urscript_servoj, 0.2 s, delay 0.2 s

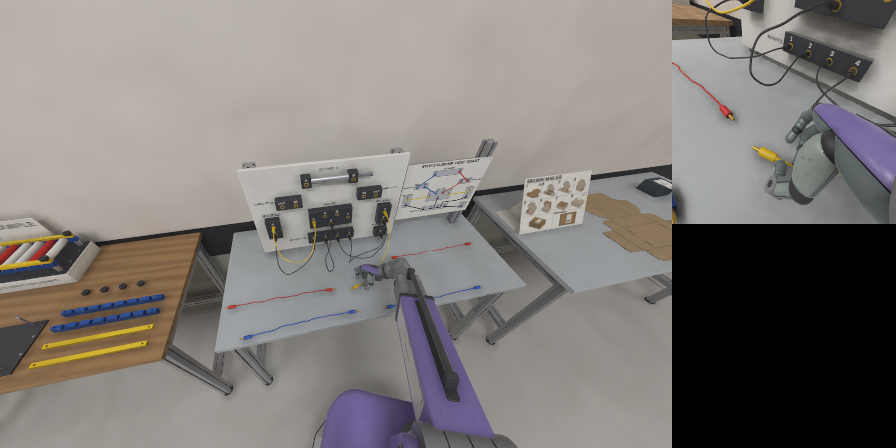R joints -5 66 99 50 -59 -54, 585 200 24, -32 32 -89, 72 69 -1, 12, tips 17 26 104, 17 69 105, 6 36 86, -8 32 78, -18 32 70. Torso joints 696. Base. Camera 36 189 920, 70 15 -70, 21 -98 0
servoj([-0.0903, 1.1458, 0.099, 0.8706, -1.0262, -0.9370])
rq_move(223)
set_thumb([0.017, 0.026, 0.104])
set_index([0.017, 0.069, 0.105])
set_middle([0.006, 0.036, 0.086])
set_ring([-0.008, 0.032, 0.078])
set_little([-0.018, 0.032, 0.070])
set_torso([0.696])
set_base([0.000, 0.000, 0.0000])

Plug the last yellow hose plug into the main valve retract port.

servoj([-0.1196, 1.1070, 0.099, 0.9068, -0.9901, -0.9712])
rq_move(222)
set_ring([-0.008, 0.031, 0.077])
set_little([-0.018, 0.033, 0.070])
